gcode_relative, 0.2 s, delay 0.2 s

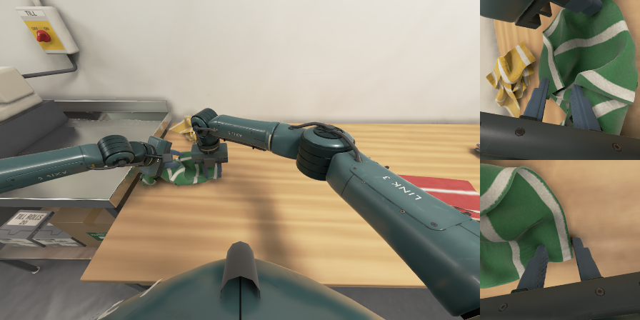R 513 97 837, 0 1 -100, 8 -100 -1, 35. L 543 220 879, 62 -35 -70, -62 34 -71, 30. Base. Head 0 43. Camera 112 0 1280, 73 0 -68, 0 -100 0

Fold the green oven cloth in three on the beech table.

T2 G91 G1 X5.6 Y-2.8 Z-5.5 A0.0 B0.0 C0.0 S16.4
